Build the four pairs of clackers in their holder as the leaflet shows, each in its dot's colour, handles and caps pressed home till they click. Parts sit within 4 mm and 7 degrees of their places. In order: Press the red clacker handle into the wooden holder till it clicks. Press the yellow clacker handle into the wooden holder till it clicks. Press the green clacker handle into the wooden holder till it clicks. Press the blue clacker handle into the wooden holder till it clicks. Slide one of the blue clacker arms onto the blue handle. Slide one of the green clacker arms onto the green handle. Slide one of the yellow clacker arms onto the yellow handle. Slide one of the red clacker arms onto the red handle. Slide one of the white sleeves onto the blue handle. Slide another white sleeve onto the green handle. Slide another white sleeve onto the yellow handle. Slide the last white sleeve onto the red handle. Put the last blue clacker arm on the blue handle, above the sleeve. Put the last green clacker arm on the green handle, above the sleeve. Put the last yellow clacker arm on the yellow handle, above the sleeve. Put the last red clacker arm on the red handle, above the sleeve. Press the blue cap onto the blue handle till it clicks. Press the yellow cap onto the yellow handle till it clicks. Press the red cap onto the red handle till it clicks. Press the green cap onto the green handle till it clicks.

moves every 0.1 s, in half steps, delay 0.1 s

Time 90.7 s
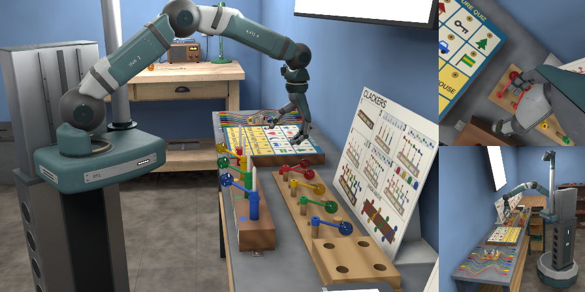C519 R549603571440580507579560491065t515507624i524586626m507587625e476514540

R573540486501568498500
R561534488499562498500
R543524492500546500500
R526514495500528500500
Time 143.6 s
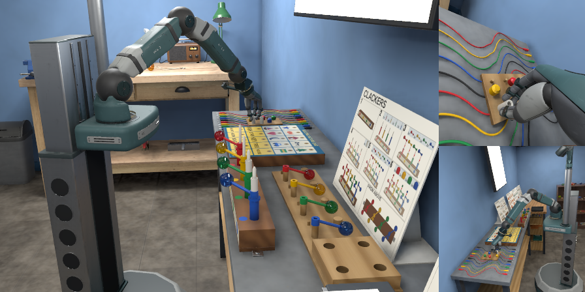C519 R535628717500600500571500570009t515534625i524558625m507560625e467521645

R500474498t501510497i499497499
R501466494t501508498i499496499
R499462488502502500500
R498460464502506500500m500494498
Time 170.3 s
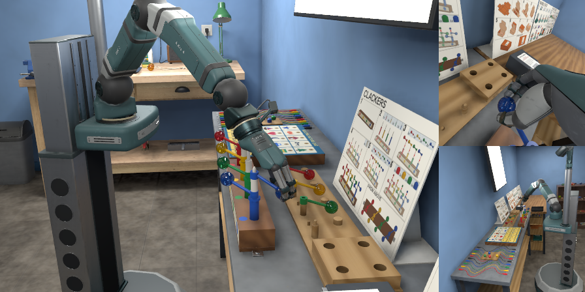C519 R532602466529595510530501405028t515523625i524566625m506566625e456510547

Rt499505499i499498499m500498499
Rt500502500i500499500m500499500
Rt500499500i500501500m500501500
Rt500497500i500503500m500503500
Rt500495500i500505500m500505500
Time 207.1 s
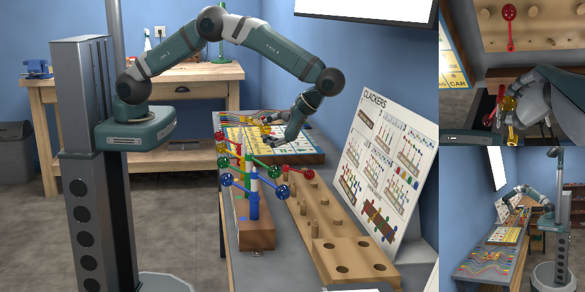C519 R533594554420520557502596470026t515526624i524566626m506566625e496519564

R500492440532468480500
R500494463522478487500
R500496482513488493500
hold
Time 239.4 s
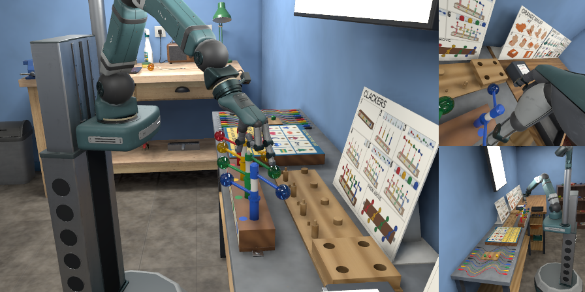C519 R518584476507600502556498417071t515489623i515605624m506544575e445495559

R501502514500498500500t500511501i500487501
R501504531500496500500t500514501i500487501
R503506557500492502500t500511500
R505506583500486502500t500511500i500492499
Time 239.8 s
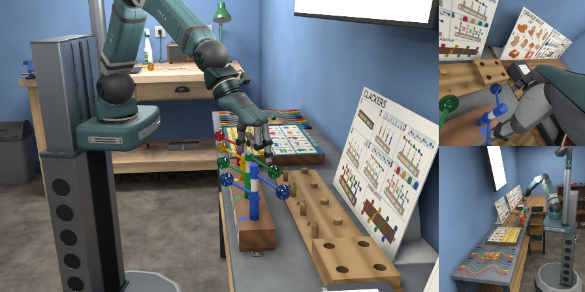C519 R518584479507600502557498418054t515499625i515592626m506544575e445494561

R506508601499482502500t500512500i500490500
R508506611499480502500t500511500i500489500
R508502613499478504500t500505500i500496500m500500499
R509500615499476504500t501515498i501486498m500500497
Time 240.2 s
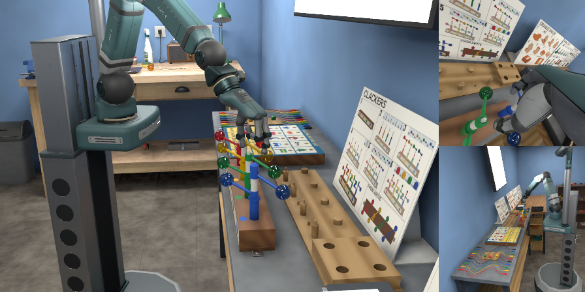C519 R519586498505600501566497425035t515513625i515581626m506544575e441489571

R509498617499476504500t500499500i500497500m500499500
R510496619499474504500t501513498i501484498m500500499
R510494619499472504500t500495501i500504501m500500502
R510494619499470504500
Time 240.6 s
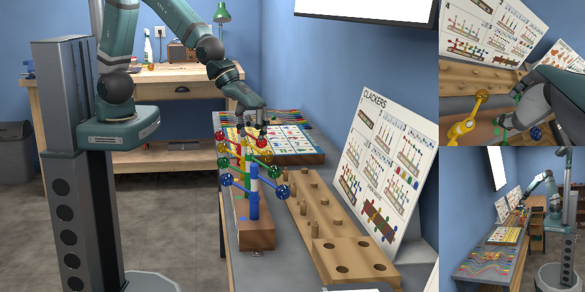C519 R520586522502600500579498438023t515520624i516572625m506543573e435485581

R510494619499470504500i499509501m500500501
R510494621499468504500
R510496621499466502500
R510496621499466502500
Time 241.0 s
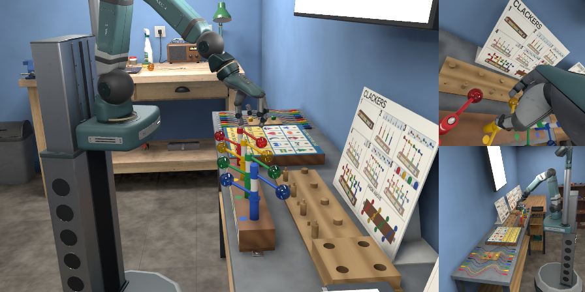C519 R521584546499600498591500458028t515517625i515577626m506544574e428483589

R511498623499466502500
R509498623499466502500
R509500623498466500500
R509502623498466500500
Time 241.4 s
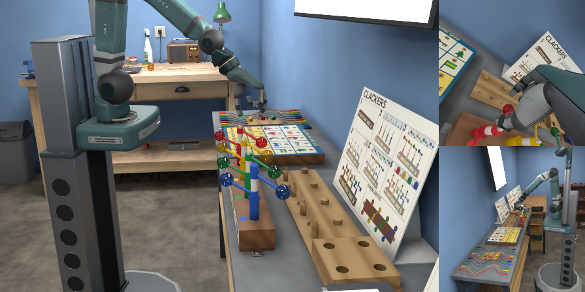C519 R522584570499600495598500481029t515516625i515577626m506543574e423482594

R509504625500466500500
R509506625500466500500
R507510626500466500500
R507512626500466500500
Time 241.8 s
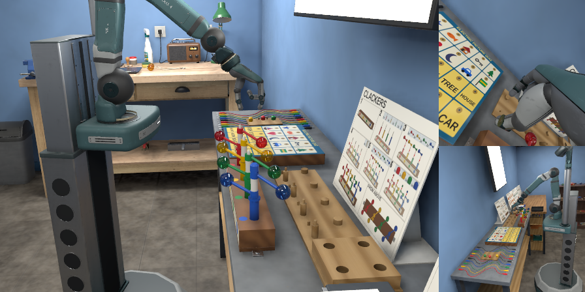C519 R523585594500600493600500506029t515516625i515577626m506543574e422482595

R509514623500468500500
R509516623502470500500
R507518624502472500500
R504520622502474500500
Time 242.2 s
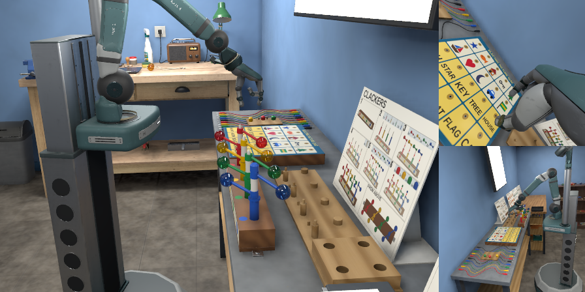C519 R525588618502600492596500529029t515516625i515577626m506543574e428483597

R506524622504476499500
R506526622504478499500
R506528620504478499500
R506530620504480499500
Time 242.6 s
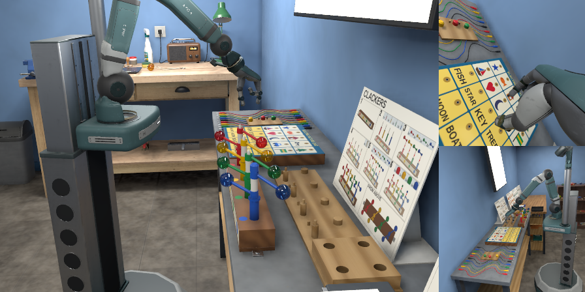C519 R527593642503600493589500546029t515516625i515577626m506543574e437485603

R505532618504482501500
R505534616504482501500
R504536614504484501500
R506538614504486501500
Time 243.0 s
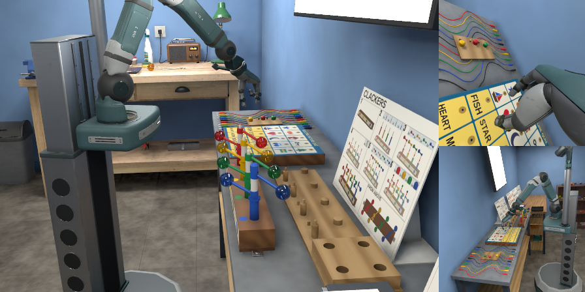C519 R528599665504600495581500558029t515516625i515577626m506543574e447490613

R506540614504486501500
R506542612504488501500
R505542610504490501500
R507544609504490501500
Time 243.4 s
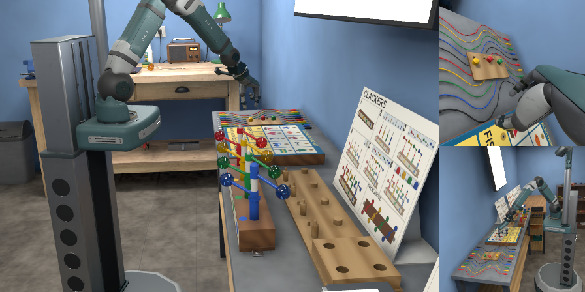C519 R530608688503600497575500566029t515516625i515577626m506543574e456498626

R507546609504490501500
R507546607504492501500
R505542600502494501500
R505538589502494501500
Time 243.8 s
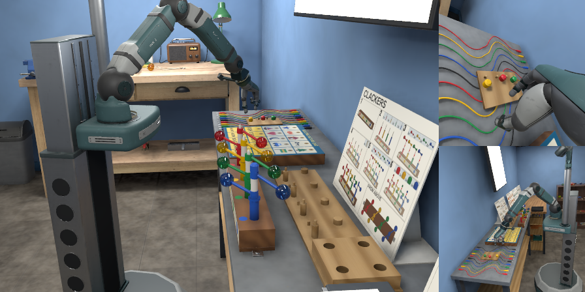C519 R532617711501600499571499571029t515516625i515577626m506543574e463511639

R504530567502496501500
R504520542
R501508520502498500500
hold
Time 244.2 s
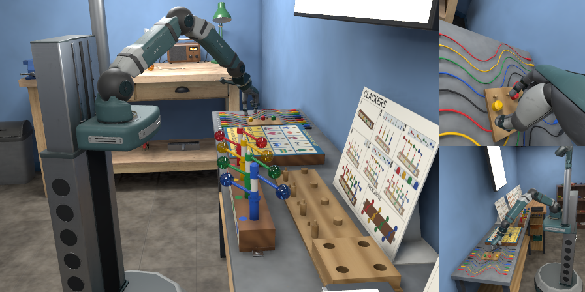C519 R532623725500600500568500573029t515516625i515577626m506543574e466521648

hold
hold
R500508500t500507500i500494500
R500516500
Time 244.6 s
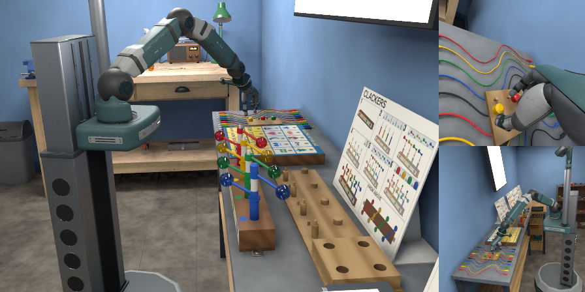C519 R532624726500600500568500574029t515516625i515577626m506543574e466522648

R500524500t500507500i500494500
R500528500t500506500i500494500
R500526500t500505500i500494500
R500520498t500505500i500494500
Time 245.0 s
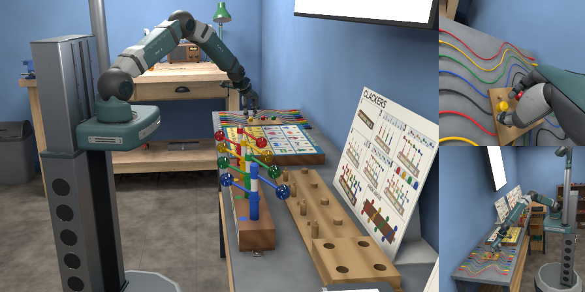C519 R532628726500600500568500574018t516524625i515571626m506543574e467524649

R500510498t500506500i500493500
Rt499506500i500494500
Rt499506500i500493500
Rt500502499i500497499
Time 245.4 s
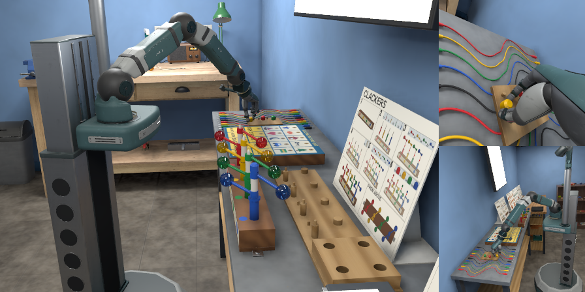C519 R532631726500600500568500573008t515530625i515563626m506543574e467526650

Rt501508497i501491497m500500499
R502498500t502515495i503485495m500500497
R500488500t502520493i503481493
R500476498i503482493m500500497
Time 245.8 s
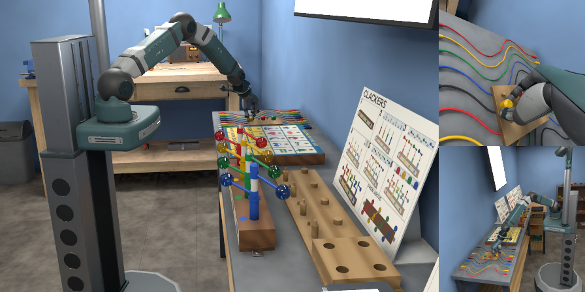C519 R532631726500600500568500573006t515532624i515561626m506544573e467526650

R499468488500502500500i503482493m500500497
R500464473499504502500m500500497
R497462445499506502500m500500497
R495456419500510500500
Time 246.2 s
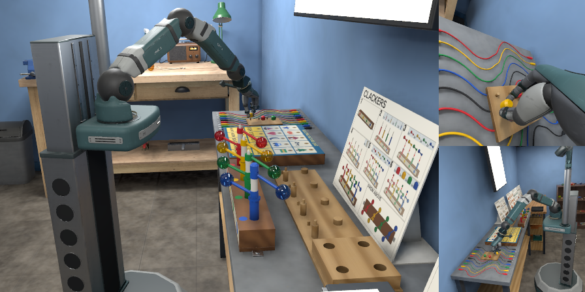C519 R532625723500600500569500573005t515532624i516560625m506544569e466521647

R493456403500512502500m500500497
R494458395499514502500
R495460392499514502500
R495462390499516502500m500500497
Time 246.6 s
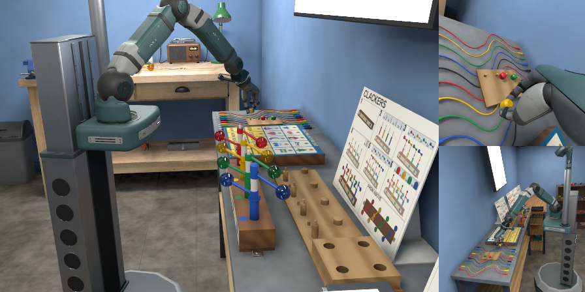C519 R531616704499600500575500566005t515532624i516561625m506544566e462508636

R494464388499516502500
R494464388499518502500
R496466388499520502500m500501499
R496466386499520502500
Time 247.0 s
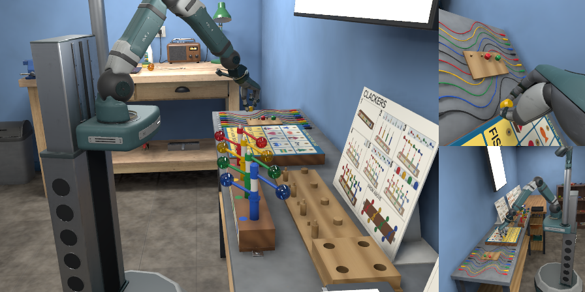C519 R529608682498600501582501557005t515532624i516561625m506544564e455496623

R495468384499520502500
R495470384499522502500
R495470384499522502500
R495470384499524502500
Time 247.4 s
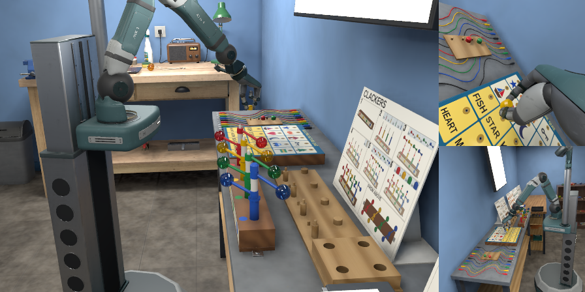C519 R527601658497600501590502544005t515532624i516561625m506545563e447489611

R495472382500526502500
R495474382500526500500
R494476380498526500500
R494478380499528502500
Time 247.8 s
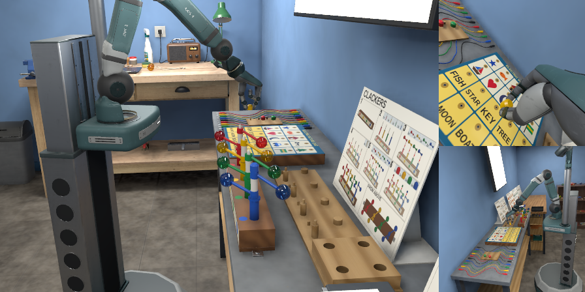C519 R526595635497600503596502527005t515532624i516561625m506545563e437485602

R492478381498528500500
R492478379498530500500
R491480377498530500500
R491482377498530500500t503518494
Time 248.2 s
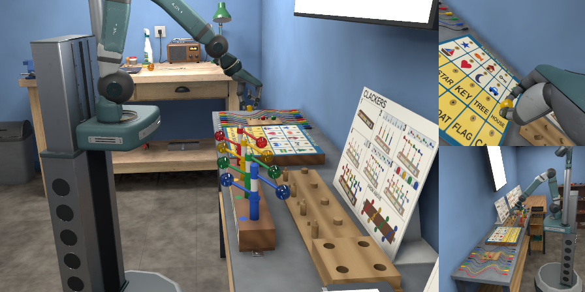C519 R524591611497600503600502506005t515532624i516561625m506545563e428483596

R491484375498532500500
R489486375498532500500
R489488375498530499500
R488490373498530499500
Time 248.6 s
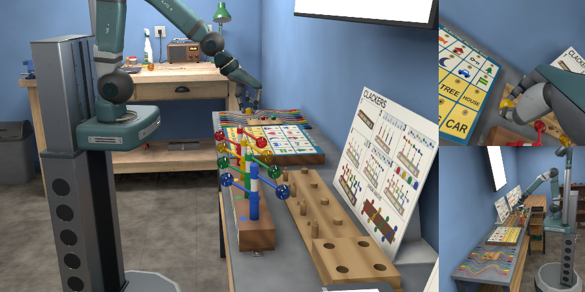C519 R522587587498600504599503484006t516532624i516560625m506545563e423482594

R487492374498530500500
R485494374496528501500
R483496375496528499500
R483498375496526499500
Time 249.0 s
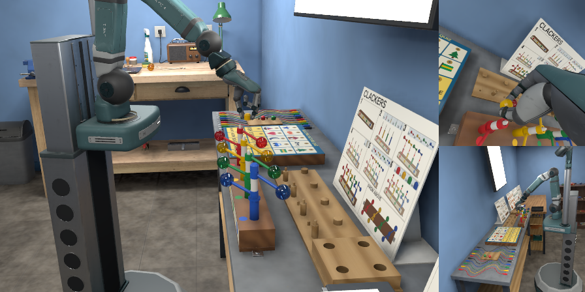C519 R519586563499600503593502463006t517532624i516560625m506545563e423482593

R483502383496524501500
R485504395496520501500
R487504421496514499500
R490502447496510499500
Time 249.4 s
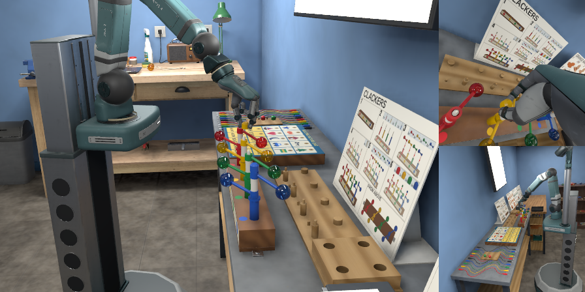C519 R516586541499600502585501448006t517532624i516560625m506545563e428483589

R493502471
hold
hold
hold
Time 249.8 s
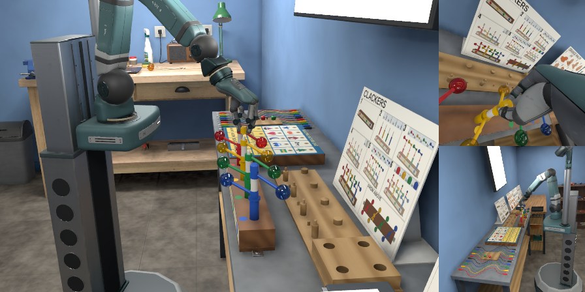C519 R515586534500600500583500444006t517532624i516560625m506545563e429483587

hold
hold
R500502498498500500500t502524491i504477490
R498506499496498499500t502526490i504475489
R498510500493496497500
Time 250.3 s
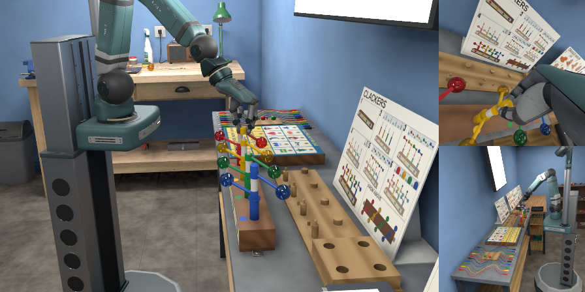C519 R515586533500600499583500445005t517532624i516560625m506545563e429483587

R498512500
R500512500
R502512500
R500512500
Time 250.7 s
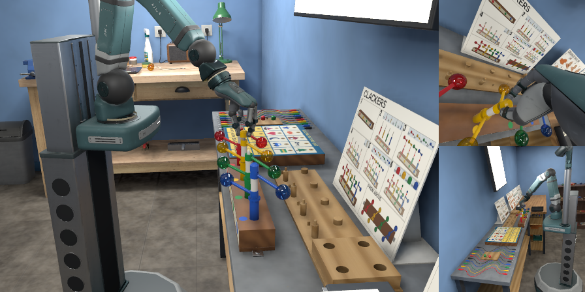C519 R515589533501600497584497446005t514533624i519560626m506545563e430483586

R500512500t506526490
R500512500
R500512500
R500516500500500500500
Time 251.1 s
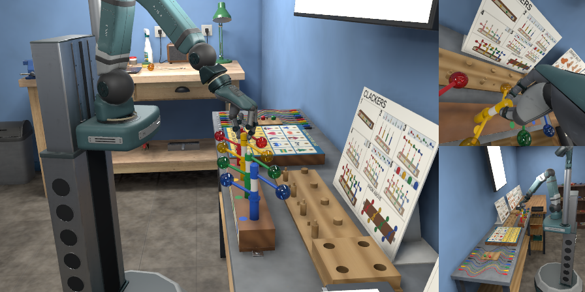C519 R515591533502600497584497446005t515533624i519560626m506545563e431484586

R500518500
R500516500
hold
R502502500
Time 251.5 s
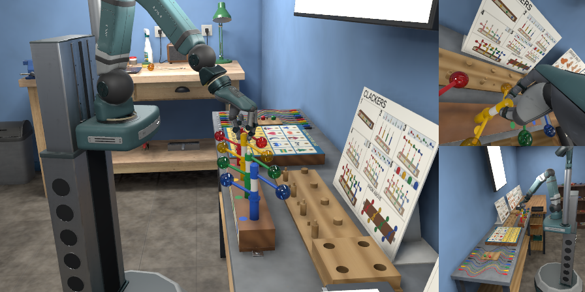C519 R515591533502600497584496446005t515532624i519560625m506545563e432484585

Rt506526490
R500504498500500500500
hold
hold
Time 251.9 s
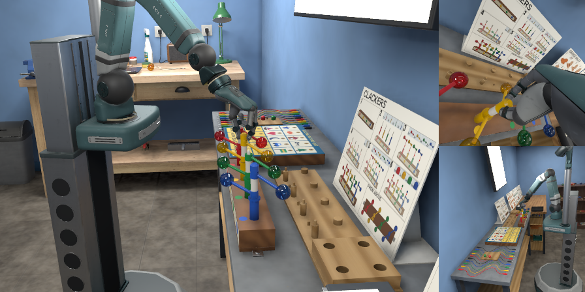C519 R515591533502600497584497446005t516532624i519560625m506545563e431484585

hold
R500500500t504516495i500484494
R500496500t501503499i500497499
R500486500t500498500i500502500
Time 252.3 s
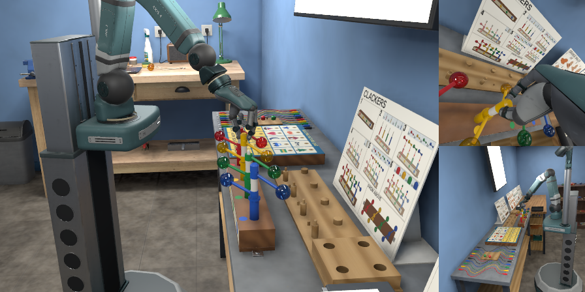C519 R515591533502600497584497446006t516532624i518560625m506545563e431484586

R500476500t500497500i501504500
R500472508500498500500t500493500i501507500m500500502
R503476522500494502500t500485500i499516500m500499505
R508484550499486502500t499487500i497513500m500500506
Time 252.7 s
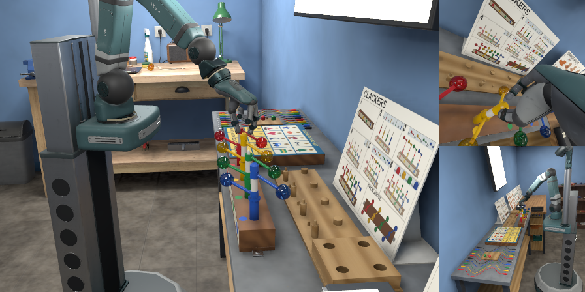C519 R515586535502600497585497447014t516526625i519566626m506545564e429483587

R512492577499478502500t499492500m500500506
R515498597499472502500m500500506
R518502609499468502500m500499505
R521506616499466502500i499500500
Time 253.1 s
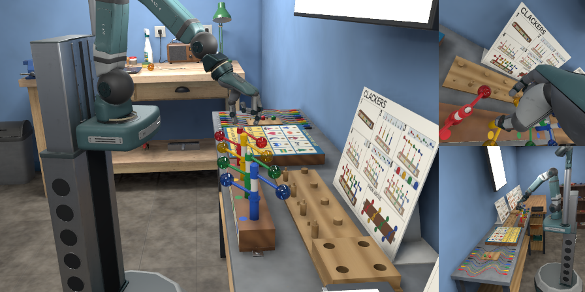C519 R517585551501600495593498462030t515516625i516577626m506544572e424482591

R520508619498466500500t500501500
R520508619498466500500
R520510621498466500500
R521512623500466500500
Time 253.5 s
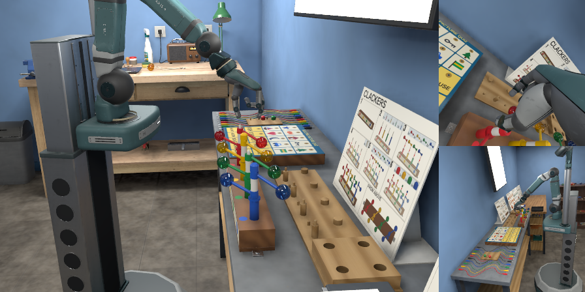C519 R521586574501600493599498486029t515516625i515577626m506543574e422482594

R519512623500466500500
R516512621498466500500
R516512621498466500500
R519514623500468500500
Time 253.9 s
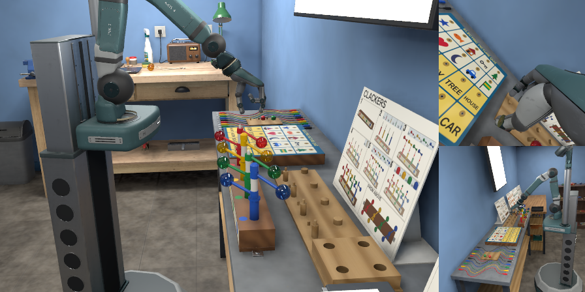C519 R525589597502600491599499512029t515517625i515577626m506543574e425482595

R519516623500468500500
R516516621500468500500
R516516621500470498500
R516518621500472498500
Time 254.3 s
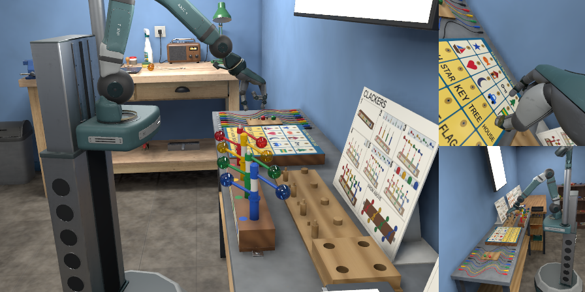C519 R529592621504599490594499534029t515517625i515577626m506543574e433484598

R514520620500472498500
R514520620500474498500
R514520620500474498500
R516524618500476498500
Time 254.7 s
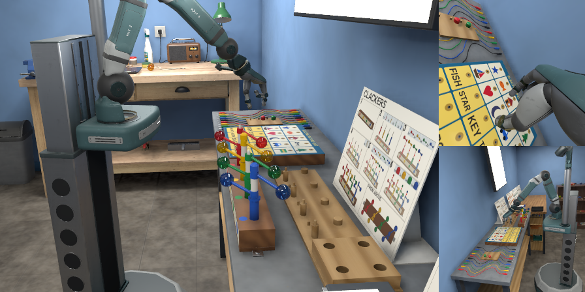C519 R533596645507599490585499552029t515517625i515577626m506543574e442487605

R516524618500476498500
R514526618500478498500
R513526616500478498500
R515528614500480498500
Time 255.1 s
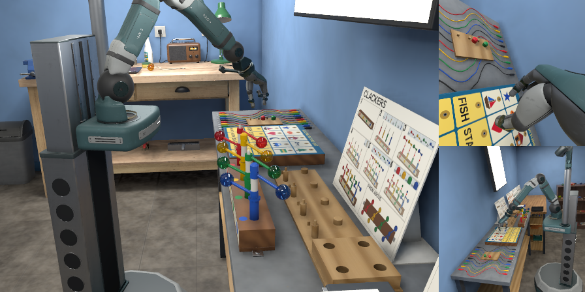C519 R537601668510599490575499566029t515517625i515577626m506543574e452492615

R514530612500480498500
R514534612499482496500
R514536612499482496500
R514538610499482496500
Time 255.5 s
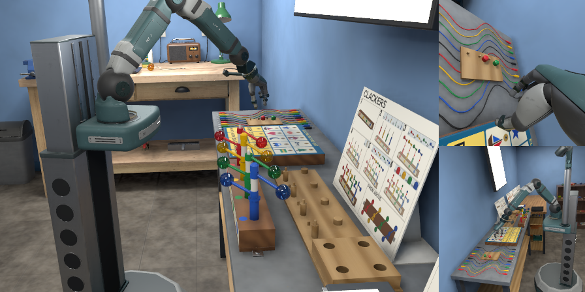C519 R540607691512599490565500576029t515517625i515577626m506543574e460501628

R514538610499482496500
R513542608499484496500
R515544605499484496500
R513544600499486496500
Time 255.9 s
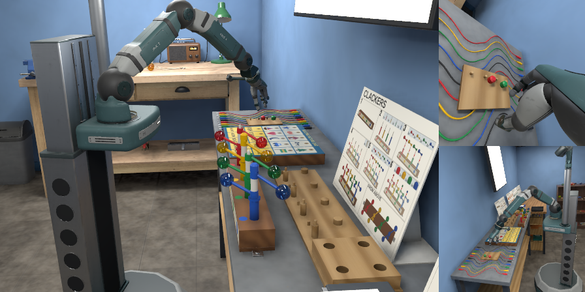C519 R544615714515598490555500583029t515517625i515577626m506543574e467515640

R511540588499486496500
R508530562499490496500
R505520538500494498500
R502510518
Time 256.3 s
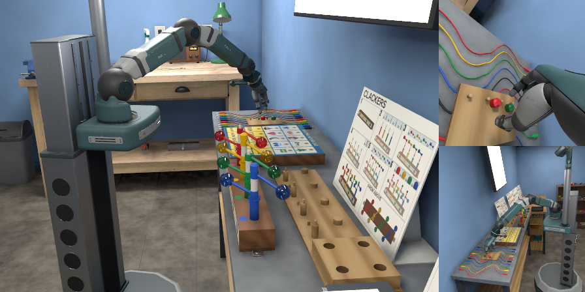C519 R546622730518598489548501588029t515517625i515577626m506543574e471531650

hold
hold
hold
R500508500t500505500i500495500
R500516500501500498500
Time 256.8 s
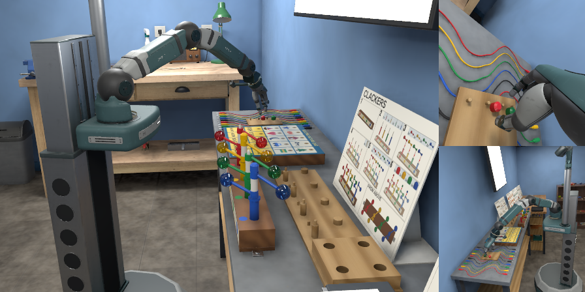C519 R546623731518598490547501588029t515517625i515577626m506543574e471534652

R500526500t500505500i500494500
R500530500t500505500i500494500
R500528500t500505500i500494500
R500520500t500505500i500494500
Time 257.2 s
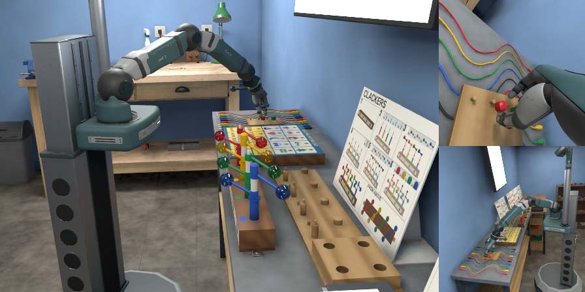C519 R547628731519598490547499588020t515522625i515571626m506543574e472536652

R500510500t500505500i500494500
Rt500505500i500494500
Rt500506500i501494500
Rt500506500i501494500
